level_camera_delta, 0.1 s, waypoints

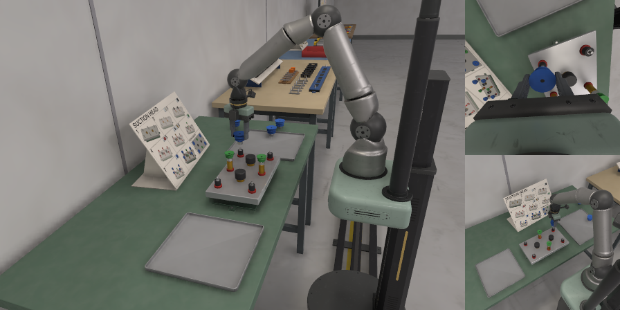R 2 545 1307, 0 100 0, 83 0 -56, 50. Base. Camera 700, -2 44 90, 100 5 0

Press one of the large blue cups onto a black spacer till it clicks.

R500521500500500500490 B500500500
